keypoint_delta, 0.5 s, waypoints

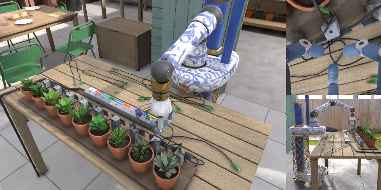R 58 598 609, 0 100 -3, -1 3 100, 33, tips 0 -24 133, 21 12 133, -21 12 133. Base. Camera 736, -1 58 81, 100 1 0

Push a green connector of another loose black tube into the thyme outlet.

R502490500500501497500500506t500499500i500500500m500500500
